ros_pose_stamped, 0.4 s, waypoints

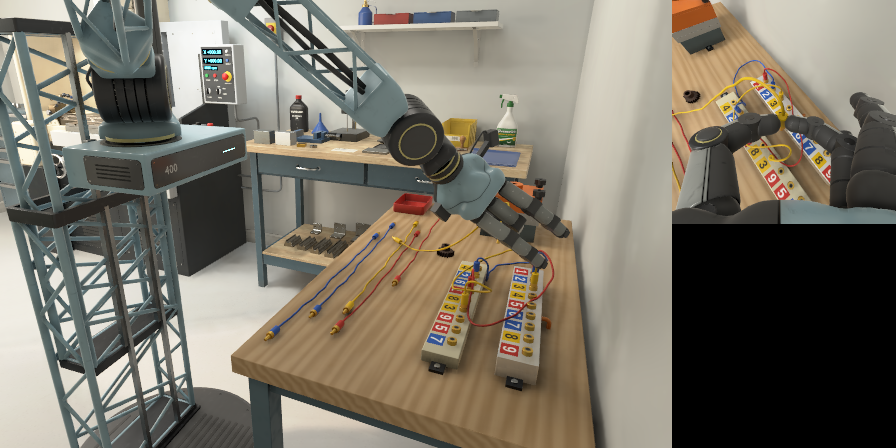R 796 41 1070, 53 53 -66, 72 -70 2, 5, tips 0 -17 158, 30 94 176, 0 11 161, -30 95 176. Base. Camera 775 -762 1350, -32 88 -35, 94 34 0
pose: {position: {x: 0.7959, y: 0.0405, z: 1.0701}, orientation: {x: -0.837, y: -0.358, z: -0.385, w: 0.154}}
gripper: {position: 0.0046}
thumb: {thumb_x: 0.0000, thumb_y: -0.0167, thumb_z: 0.1581}
index: {index_x: 0.0303, index_y: 0.0944, index_z: 0.1762}
middle: {middle_x: 0.0000, middle_y: 0.0113, middle_z: 0.1614}
ring: {ring_x: -0.0303, ring_y: 0.0946, ring_z: 0.1760}
base: {forward: 0.0000, left: 0.0000, turn_left: 0.000}

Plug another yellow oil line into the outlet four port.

pose: {position: {x: 0.8528, y: 0.0807, z: 1.0221}, orientation: {x: -0.809, y: -0.298, z: -0.477, w: 0.174}}
gripper: {position: 0.0000}
thumb: {thumb_x: 0.0000, thumb_y: 0.0019, thumb_z: 0.1457}
index: {index_x: 0.0303, index_y: 0.0942, index_z: 0.1763}
middle: {middle_x: 0.0000, middle_y: -0.0179, middle_z: 0.1400}
ring: {ring_x: -0.0303, ring_y: 0.0956, ring_z: 0.1761}
